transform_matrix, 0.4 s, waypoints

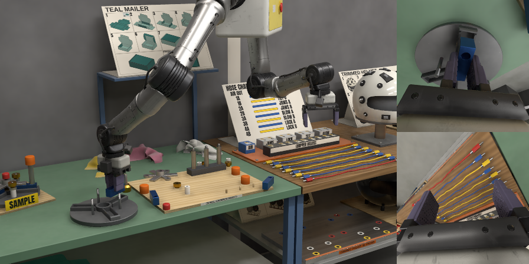R -253 0 222, -4 -4 -100, 96 26 -5, 94. L 350 419 74, 0 0 -100, -97 24 0, 19. Base. Camera -420 1914 672, 30 -92 -25, -95 -30 -2
right matrix: -0.259 0.965 -0.044 -0.253 0.965 0.257 -0.042 0.000 -0.029 -0.053 -0.998 0.222; gripper: 0.094
left matrix: -0.238 -0.971 0.000 0.350 -0.971 0.238 -0.001 0.419 0.001 0.000 -1.000 0.074; gripper: 0.019
base: 0.000 0.000 0.000

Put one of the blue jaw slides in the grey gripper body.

right matrix: -0.259 0.965 -0.044 -0.253 0.965 0.257 -0.042 0.000 -0.029 -0.054 -0.998 0.222
left matrix: -0.240 -0.971 0.002 0.351 -0.971 0.240 0.002 0.419 -0.003 -0.001 -1.000 0.062; gripper: 0.000
